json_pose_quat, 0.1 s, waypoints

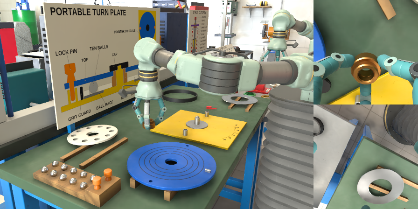R 339 -320 171, 0 0 -100, -15 99 0, 142, tips 0 -82 147, 71 41 147, -71 41 147. L 480 497 76, 0 -1 -100, 100 9 0, 37, tips 0 27 146, 23 -13 146, -23 -14 146. Base. Camera -100 1143 424, 61 -73 -31, -76 -65 1
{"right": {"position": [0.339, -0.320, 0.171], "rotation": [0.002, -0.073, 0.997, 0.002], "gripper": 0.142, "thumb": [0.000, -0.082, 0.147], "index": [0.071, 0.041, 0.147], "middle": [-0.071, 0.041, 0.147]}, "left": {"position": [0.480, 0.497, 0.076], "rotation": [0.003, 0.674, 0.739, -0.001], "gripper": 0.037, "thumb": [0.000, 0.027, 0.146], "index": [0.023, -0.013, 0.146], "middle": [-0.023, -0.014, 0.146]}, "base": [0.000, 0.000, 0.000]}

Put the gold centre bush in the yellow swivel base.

{"right": {"position": [0.340, -0.321, 0.171]}, "left": {"position": [0.459, 0.409, 0.082], "rotation": [0.003, 0.674, 0.739, -0.003], "gripper": 0.023, "thumb": [0.000, 0.015, 0.142], "index": [0.006, -0.004, 0.139], "middle": [-0.008, -0.005, 0.139]}}
